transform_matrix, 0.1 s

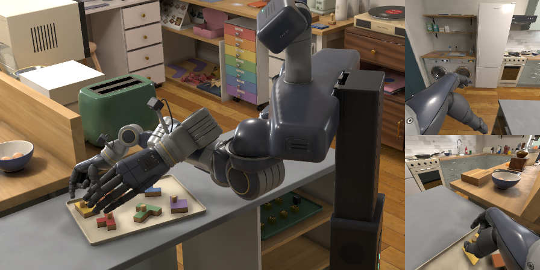R 701 -58 67, 9 57 -81, 99 -14 0, 20, tips 15 23 124, 15 71 126, 6 44 74, -10 40 66, -22 40 59. L 355 374 361, 68 1 -74, -23 -95 -22, 96, tips 15 12 123, 21 -106 124, 4 -106 125, -13 -107 122, -28 -104 102. Base. Camera -271 1467 1038, 32 -85 -41, -94 -33 -5
right matrix: 0.114 0.990 0.085 0.701 0.806 -0.142 0.574 -0.058 0.580 0.004 -0.814 0.067; gripper: 0.020; thumb: 0.015 0.023 0.124; index: 0.015 0.071 0.126; middle: 0.006 0.044 0.074; ring: -0.010 0.040 0.066; little: -0.022 0.040 0.059
left matrix: 0.700 -0.229 0.677 0.355 -0.319 -0.948 0.009 0.374 0.639 -0.222 -0.736 0.361; gripper: 0.096; thumb: 0.015 0.012 0.123; index: 0.021 -0.106 0.124; middle: 0.004 -0.106 0.125; ring: -0.013 -0.107 0.122; little: -0.028 -0.104 0.102
base: 0.000 0.000 0.000

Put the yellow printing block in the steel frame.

right matrix: 0.114 0.990 0.086 0.701 0.806 -0.142 0.574 -0.058 0.580 0.004 -0.814 0.068; thumb: 0.015 0.023 0.125; index: 0.015 0.072 0.125; ring: -0.009 0.040 0.066; little: -0.021 0.040 0.059
left matrix: 0.699 -0.229 0.678 0.355 -0.319 -0.948 0.009 0.375 0.640 -0.222 -0.735 0.361
